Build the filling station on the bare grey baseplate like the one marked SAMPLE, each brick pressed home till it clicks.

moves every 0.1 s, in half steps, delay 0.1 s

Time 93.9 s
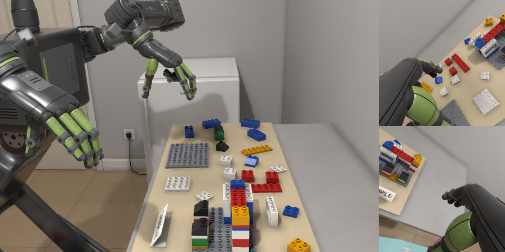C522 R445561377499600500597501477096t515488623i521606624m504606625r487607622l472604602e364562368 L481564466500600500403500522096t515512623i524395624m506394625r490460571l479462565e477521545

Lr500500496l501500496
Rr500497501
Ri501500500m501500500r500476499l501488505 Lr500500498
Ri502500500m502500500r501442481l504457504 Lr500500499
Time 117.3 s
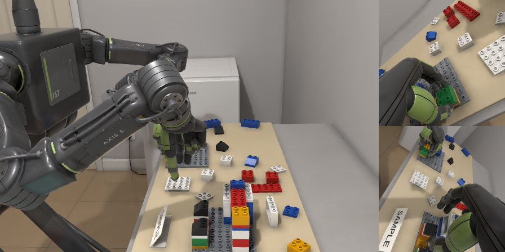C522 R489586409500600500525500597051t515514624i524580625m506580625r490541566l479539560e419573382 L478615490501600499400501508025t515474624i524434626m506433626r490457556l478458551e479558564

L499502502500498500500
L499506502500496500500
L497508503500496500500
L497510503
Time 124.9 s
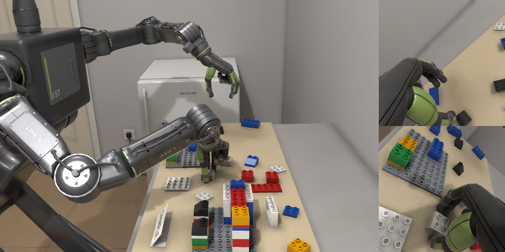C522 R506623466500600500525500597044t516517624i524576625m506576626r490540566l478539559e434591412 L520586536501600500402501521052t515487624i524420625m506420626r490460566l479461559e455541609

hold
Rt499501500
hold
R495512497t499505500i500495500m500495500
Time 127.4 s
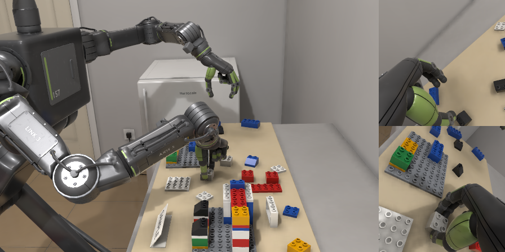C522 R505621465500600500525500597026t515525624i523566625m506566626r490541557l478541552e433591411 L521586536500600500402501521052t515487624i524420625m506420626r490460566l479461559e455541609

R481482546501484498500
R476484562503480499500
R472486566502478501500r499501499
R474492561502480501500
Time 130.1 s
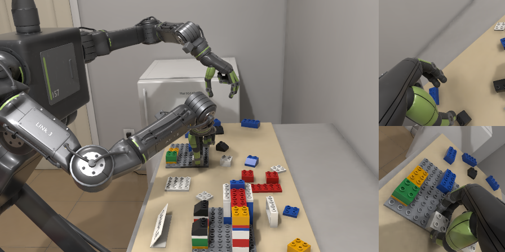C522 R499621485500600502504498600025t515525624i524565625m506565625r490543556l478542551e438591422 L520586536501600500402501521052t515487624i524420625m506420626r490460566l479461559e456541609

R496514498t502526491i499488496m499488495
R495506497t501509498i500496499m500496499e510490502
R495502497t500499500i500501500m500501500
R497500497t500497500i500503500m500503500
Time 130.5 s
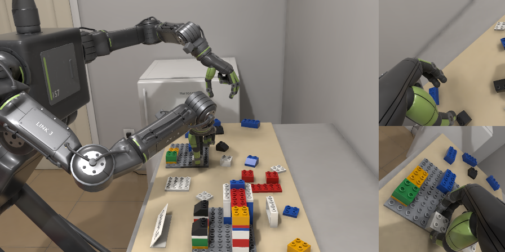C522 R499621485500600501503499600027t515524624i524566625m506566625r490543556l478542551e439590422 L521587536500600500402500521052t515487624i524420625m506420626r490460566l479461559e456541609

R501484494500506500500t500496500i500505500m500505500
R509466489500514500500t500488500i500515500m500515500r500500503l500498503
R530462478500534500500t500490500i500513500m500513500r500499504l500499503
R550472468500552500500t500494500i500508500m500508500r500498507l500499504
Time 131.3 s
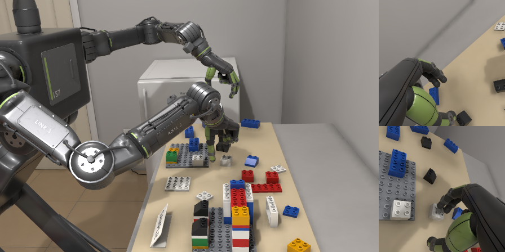C522 R516613475499600501557500582052t515513624i524580625m506580625r490541563l478539558e440587418 L521586536500600500402501521052t515487624i524420625m506420626r490460566l479461559e455541609

R568498457500572500500
R568500457498572499500r500500501l500500501
R569502459498572499500r500499501
R567504460500570500500
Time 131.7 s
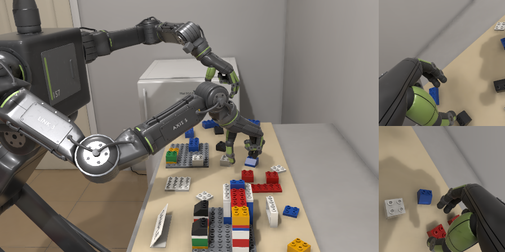C522 R532612466500600500591500542052t515513624i524580625m506580625r490541565l479539559e442584421 L521586536500600500402501521052t515487624i524420625m506420626r490460566l479461559e455541609

R559506463500564500500r500499501
R547508469498554499500
R532512479498538499500
R517514488498524499500e522466534
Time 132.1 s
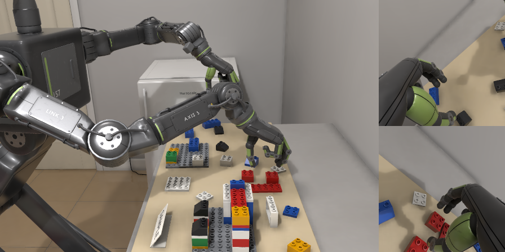C522 R545613459500600500600500499052t515513624i524580625m506580625r490540566l478539559e448579429 L521586536500600500402500521052t515487624i524420625m506420626r490460566l479461559e455541609

R505508494498512499500e516470523
hold
hold
hold
R495518496t500505500i500495500m500495500
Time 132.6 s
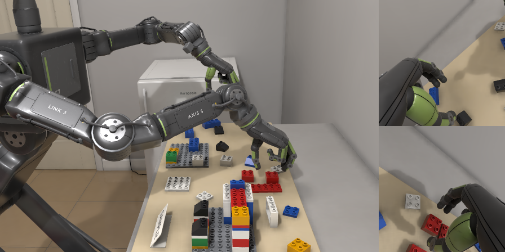C522 R547615457500600499600500491052t515513624i524580625m506580625r490540566l478539559e449576431 L521586536500600500402501521052t515487624i524420625m506420626r490460566l479461559e455541609

R499534493502502501500
R498534495t500505500i500495500m500495500e509484519
R496520498t500504500i500496500m500495500e509480515
R493508497t500504500i500496500m500495500
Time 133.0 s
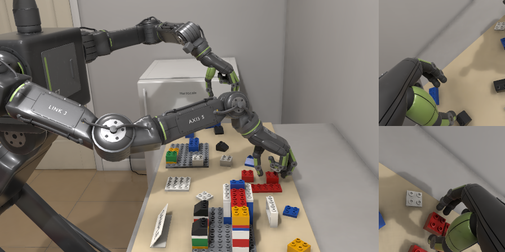C522 R548620457499600500599501490043t515517624i524576625m506575625r490540566l478539559e449576431 L521586536500600500402500521052t515487624i524420625m506420626r490460566l479461559e455541609

R492502498t500504500i500496500m500495500
Rt500504500i500496500m500495500
Rt500504500i500496500m500495500
Rt500504500i500496500m500495500
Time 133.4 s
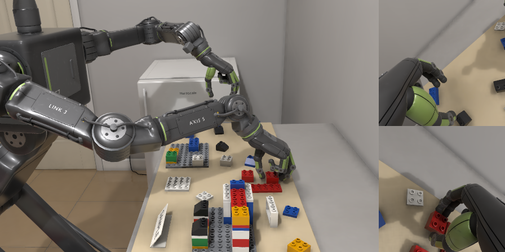C522 R548621456500600500599500490033t515522624i524571625m506569625r490540566l478539559e449576431 L521586536500600500402501521052t515487624i524420625m506420626r490460566l479461559e455541609

Rt500504500i500496500m500495500
Rt499499500i500496500m500500499
Rt500505499i499499500m500497499
R491498500t501515496i499495498m500493497r500501498l501501498
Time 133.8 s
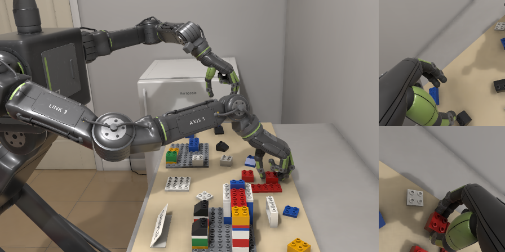C522 R548621456500600500599500490029t515522625i524567625m506567625r490540566l478539559e449576431 L521586536500600500402501521052t515487624i524420625m506420626r490460566l479461559e455541609

R489486499t502525493i498492497m500489496r500500497
R486474502t502527492i499489497m499487495l501501497
R471464511r500500497
R449464525500498500500t502525492r500500497l501500498
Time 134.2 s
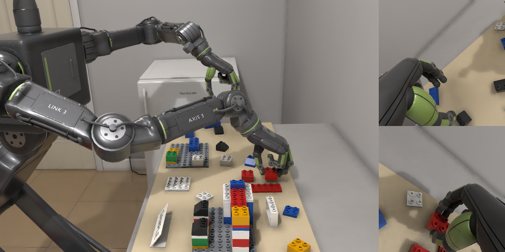C522 R547618457500600500599500490026t516526624i523567625m506566625r490540563l479540557e449576430 L521586536500600500402500521052t515487624i524420625m506420626r490460566l479461559e455541609

R423470537500496500500i499488497l500500498
R407478550500496500500r500500497l500500498
R398486554500496500500e480530486
R395490555502496501500r500501497l500501498e482526492
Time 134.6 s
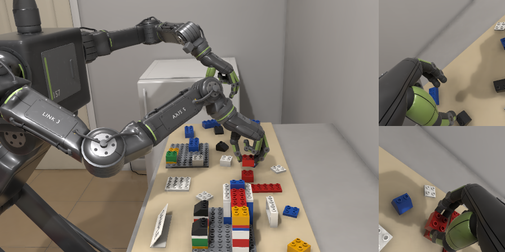C522 R531612466501600500600499492026t516526624i524567625m506566625r490540560l479540554e445582424 L520586536500600500402501521052t515487624i524420625m506420626r490460566l479461559e455541609

R395496555501496503500e483526499
R397498556501496503500
R409502550501496503500r500501498l500501498
R423504542501496503500
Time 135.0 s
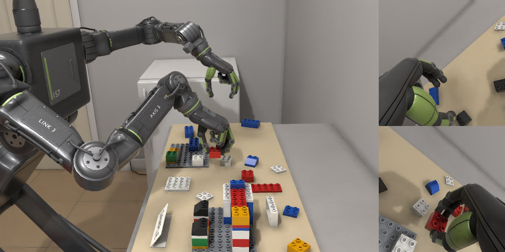C522 R509610478501600501600499495026t516526624i524567625m506566625r490541558l478541553e440589421 L521586536500600500402500521052t515487624i524420625m506420626r490460566l479461559e455541609

R444508531
R462510520m500487495r500501499
R481508509
hold
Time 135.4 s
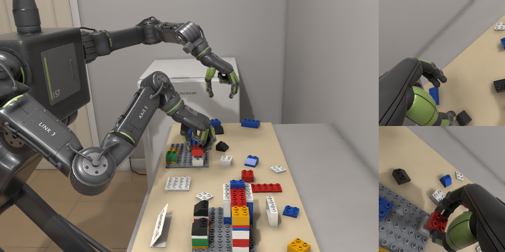C522 R499612484500600501600500496026t516526624i524567625m506566625r490542556l478542551e437593423 L521586536500600500402501521052t515487624i524420625m506420626r490460566l479461559e455541609

hold
hold
R498506499501498498500
R498510499
R498512499
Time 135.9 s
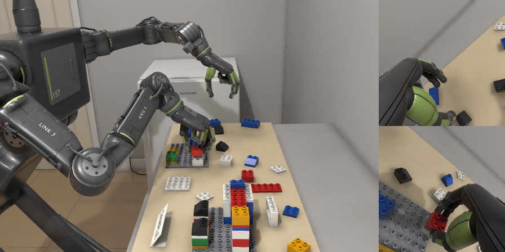C522 R499613484500600501600500497026t516526624i524567625m506566625r490542556l478542551e437594423 L521586536500600500402501521052t515487624i524420625m506420626r490460566l479461559e456541609

R498512499
hold
R496504498501500498500
R496502498
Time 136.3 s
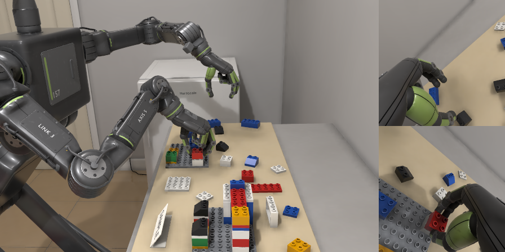C522 R499615484500600501600500497026t516526624i524567625m506566625r490542556l478542551e436594423 L521586536500600500402501521052t515487624i524420625m506420626r490460566l479461559e455541609

hold
Rt502528490i498486495m499485494r499501500
R496506498t502531488i497484495m499484493
R496512498t502532488m499483493
R496516498
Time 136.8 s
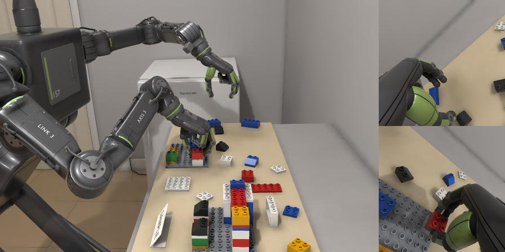C522 R499615484501600501600499497025t516526624i524567625m506566625r490543556l478542551e436595423 L521586536500600500402501521052t515487624i524420625m506420626r490460566l479461559e455541609

R496520498t503532488
R496524498
R497522497
R497522497
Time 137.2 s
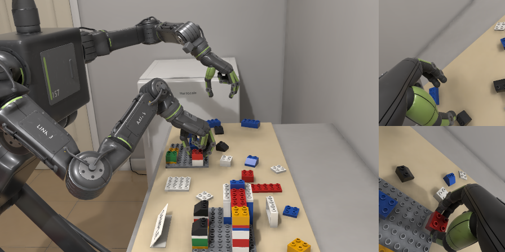C522 R499616485502600502600498497025t515526624i523566625m506566625r490543556l478542551e435595423 L520586536501600500402501521052t515487624i524420625m506420626r490460566l479461559e456541609

hold
hold
R497514497t501517495i499492498m500492497
R497504497t500501500i500501500m500500501
R496502498t500498500i500502500m500502500
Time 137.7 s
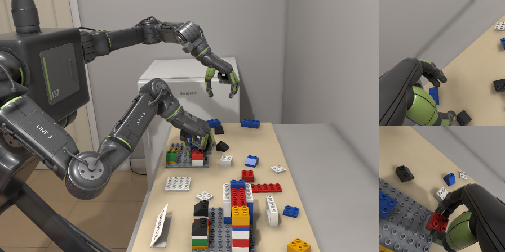C522 R499616484501600502600499497025t515525624i523566625m506566625r490543556l478542551e435595423 L520586536500600500402501521052t515487624i524420625m506420626r490460566l479461559e456541609

R495498497t500497500i500505500m500504500
R495482497t500491499i500511500m500511499r500499502l500499501
R503464497500504500500t500488500i500513501m500514500r500500504l501497503
R536458499498516499500t500492500i501508500m500510500r500499504l501498505
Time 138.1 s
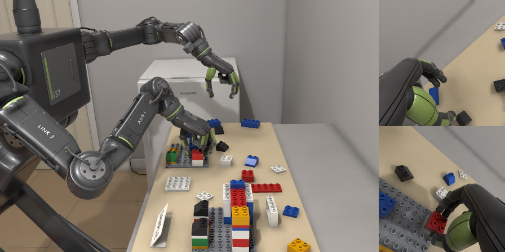C522 R499614484501600501600499497035t515521624i523572625m506570625r490543556l478541551e436595423 L521586536500600500402500521052t515487624i524420625m506420626r490460566l479461559e456541609

R569466499497528501500r501497504l501499503e548454544
R581494500499532502500r500498504l500500502e543458551
R573522499500530500500t500501500r500499504l500500502
R547536498500520500500r500501504
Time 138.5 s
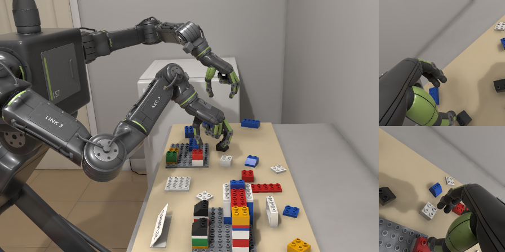C522 R512608484500600500598500480052t515513624i524580625m506580625r490540562l478539555e443587431 L521586536500600500402501521052t515487624i524420625m506420626r490460566l479461559e455541609

R521536498500510500500r500500502e508490517
R503522499r500500502l501500502
hold
R496502498
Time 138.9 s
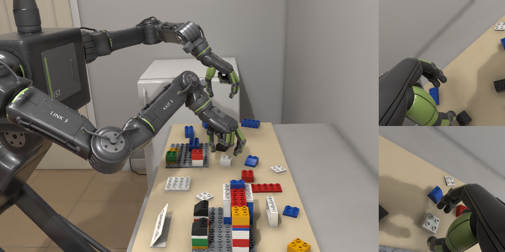C522 R519614484499600500596501470051t515514624i524580625m506580625r490540565l478539557e445586435 L521586536501600500402501521052t515487624i524420625m506420626r490460566l479461559e456541609

Rl500500501
R498504499t500505500i500495500m500496500l500500501
R501520498500502500500
R504534500t500505500m500495500e504496506
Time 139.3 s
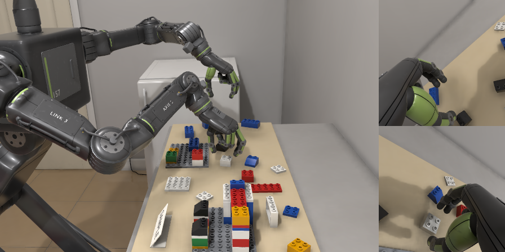C522 R520615484500600500596500470047t515516624i524577625m506579625r490540566l479539559e445586435 L521586536500600500402501521052t515487624i524420625m506420626r490460566l479461559e455541609

R503534499t500504500i500496500m500496500e505492503
R499522497t500504500i500496500m500496500e504490500
R496510498501500498500i500496500m500496500e505492503
Rt500503500i500496500m500496500
